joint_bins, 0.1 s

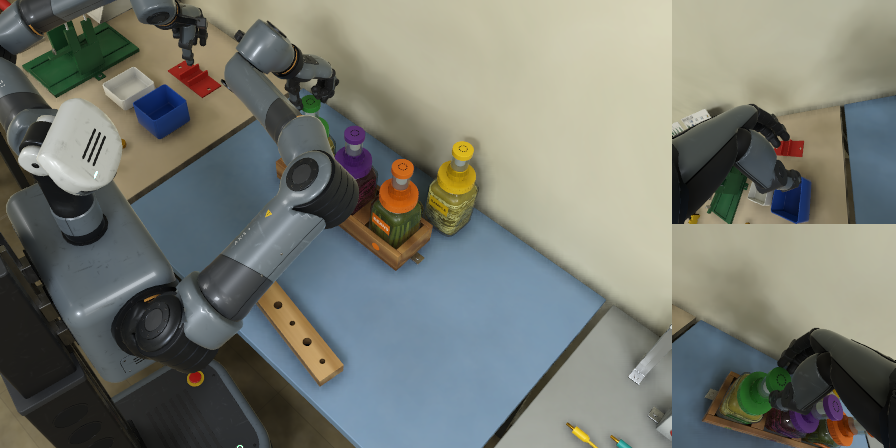R joints 118 30 -88 94 82 -77 91, 562 143 249, 0 -1 -100, 100 1 0, 37, tips 16 20 124, 26 73 125, 6 73 125, -13 40 67. L joints 142 124 -120 120 -108 92 -118, 442 411 252, 1 0 -100, -71 -71 -1, 48, tips 17 -14 124, 26 -78 125, 6 -79 125, -13 -40 66. Torso joints 549. Base. Camera -1 -706 1207, 35 47 -81, 81 -58 1

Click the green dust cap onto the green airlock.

128 128 128 128 128 128 128 58 128 126 128 128 130 128 128 129 128 128 128 128 128 128 128 128 128 128 128 126 128 128 128 128 128 128 128 128 128 128 128 128 128 128 128 128
